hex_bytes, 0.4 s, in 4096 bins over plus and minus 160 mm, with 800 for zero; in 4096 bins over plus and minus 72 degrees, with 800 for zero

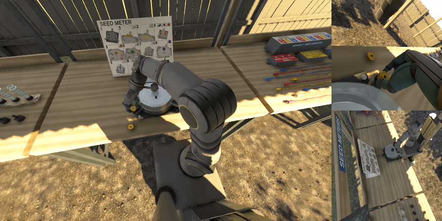R -157 457 294, -1 100 -1, -74 -1 -67, 9, tips 14 24 104, 14 54 105, 5 37 57. Base. Head -10 58. Camera 519, 0 85 53, 100 0 0

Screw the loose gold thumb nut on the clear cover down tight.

8098018067FE7E1D3EFFF8008008008008008008018017ED800804801800800
